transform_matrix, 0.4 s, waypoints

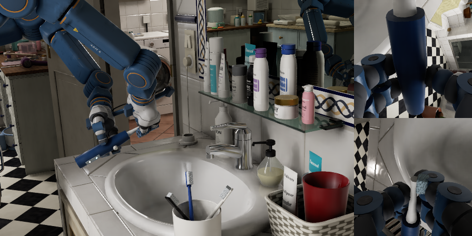R 543 -273 178, 17 61 -77, 15 -79 -59, 2, tips 0 -13 115, 15 9 120, -15 13 121. L 444 -248 135, -19 -82 -55, -41 -44 80, 23, tips 0 22 113, 15 -23 116, -15 -23 116. Camera 139 -1421 524, 39 88 -27, 91 -41 -5
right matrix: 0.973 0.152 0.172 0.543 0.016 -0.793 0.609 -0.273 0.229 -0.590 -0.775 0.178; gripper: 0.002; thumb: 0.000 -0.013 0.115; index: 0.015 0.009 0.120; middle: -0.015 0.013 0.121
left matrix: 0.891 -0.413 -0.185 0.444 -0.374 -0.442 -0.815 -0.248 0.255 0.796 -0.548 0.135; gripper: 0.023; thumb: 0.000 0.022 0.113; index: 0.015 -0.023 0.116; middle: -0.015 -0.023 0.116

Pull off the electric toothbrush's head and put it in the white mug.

right matrix: 0.973 0.152 0.171 0.543 0.016 -0.793 0.609 -0.273 0.228 -0.590 -0.774 0.178; gripper: 0.009; thumb: 0.000 -0.016 0.116; index: 0.015 0.015 0.118; middle: -0.015 0.018 0.120
left matrix: 0.891 -0.413 -0.187 0.444 -0.375 -0.442 -0.815 -0.248 0.254 0.796 -0.549 0.136; gripper: 0.008; thumb: 0.000 0.006 0.104; index: 0.015 -0.006 0.107; middle: -0.015 -0.007 0.107
